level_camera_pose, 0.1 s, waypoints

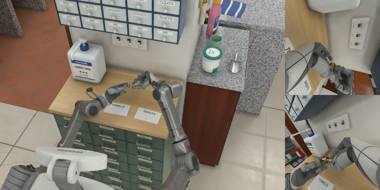R -62 1116 1093, -84 54 7, 0 -14 99, 1, tips 17 39 134, 17 63 135, 7 48 68, -12 47 60. L -100 1119 1097, 91 -34 25, 0 -58 -81, 19, tips 16 -26 122, 17 -75 124, 7 -47 80, -11 -43 71. Camera 1248, -1 74 67, 100 2 0
R484779523416554507500486599001t500500500i500500500m500500500r500500500 L475780524591466525500442419019t500500500i500500500m500500500r500500500

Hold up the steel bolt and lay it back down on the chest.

R484779523416554507500486599000t500510497i502490497 L469779524591466525501442419019t500499500
